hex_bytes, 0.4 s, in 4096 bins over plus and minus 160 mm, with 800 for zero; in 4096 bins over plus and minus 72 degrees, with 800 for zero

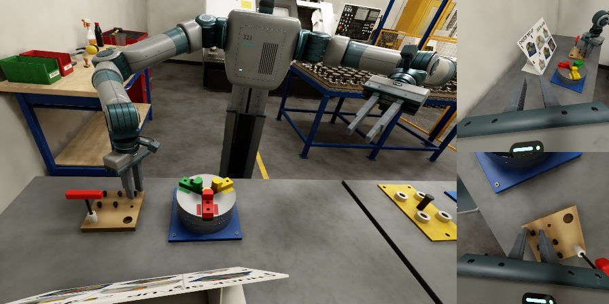R -238 525 507, 0 100 0, -40 0 -92, 28. L 343 215 458, -63 54 -55, -66 1 75, 32. Base. Camera 567, 7 56 83, 99 -12 0

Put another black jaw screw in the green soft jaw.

8047FF7808017FF7F9FFF800800800800800800BF0800800800
